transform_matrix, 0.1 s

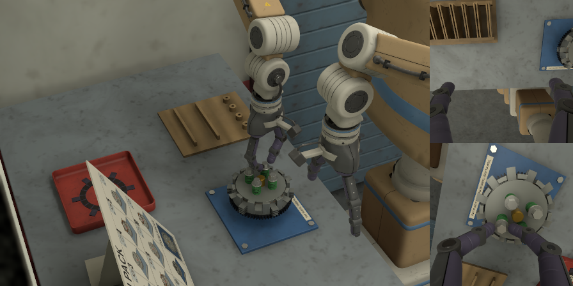R 345 -96 124, 0 0 -100, 94 33 0, 17, tips 0 -17 146, 0 17 147. L 347 172 249, 0 0 -100, 0 -100 0, 126, tips 0 75 146, 0 -74 147. Base. Camera 859 921 1128, -28 -71 -64, -92 39 -3
right matrix: -0.332 0.943 -0.003 0.345 0.943 0.332 0.003 -0.096 0.004 -0.002 -1.000 0.124; gripper: 0.017; thumb: 0.000 -0.017 0.146; index: 0.000 0.017 0.147
left matrix: 1.000 0.000 -0.002 0.347 0.000 -1.000 0.000 0.172 -0.002 0.000 -1.000 0.249; gripper: 0.126; thumb: 0.000 0.075 0.146; index: 0.000 -0.074 0.147
base: 0.000 0.000 0.000

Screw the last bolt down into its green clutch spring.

right matrix: -0.661 0.750 -0.005 0.346 0.750 0.661 0.002 -0.096 0.005 -0.003 -1.000 0.125; gripper: 0.019; thumb: 0.000 -0.018 0.146
left matrix: 1.000 0.000 -0.002 0.346 0.000 -1.000 0.000 0.172 -0.002 0.000 -1.000 0.249
